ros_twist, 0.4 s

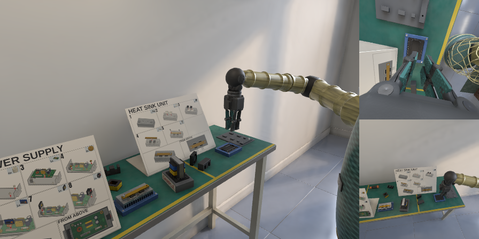R 596 -357 142, 1 1 -100, -87 50 0, 19. Base. Camera 359 738 566, 40 -85 -33, -91 -42 -2

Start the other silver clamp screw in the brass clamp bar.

twist: {linear: {x: -0.096, y: -0.245, z: -0.074}, angular: {x: -0.02, y: -0.01, z: 0.55}}
gripper: {position: 0.019}
cmd_vel: {linear: {x: 0.000, y: 0.000}, angular: {z: 0.000}}
